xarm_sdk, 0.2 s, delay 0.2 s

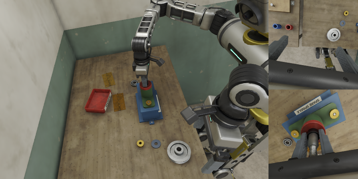R 431 -168 962, 0 0 -100, 37 93 0, 26. L 387 310 1168, 27 -7 -96, -26 -97 0, 110. Base. Camera 543 540 1648, -5 -70 -71, -97 21 -14
right.set_servo_cartesian([431.3, -168.2, 961.7, 179.9, -0.1, 158.4])
right.set_gripper_position(201)
left.set_servo_cartesian([387.4, 309.5, 1167.7, -179.9, -16.0, -14.9])
left.set_gripper_position(850)
base.move(0.0, 0.0, 0.0)

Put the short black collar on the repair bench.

right.set_servo_cartesian([431.3, -168.2, 986.2, 179.8, -0.1, 158.3])
right.set_gripper_position(124)
left.set_servo_cartesian([387.2, 309.7, 1167.6, -179.9, -16.0, -14.9])
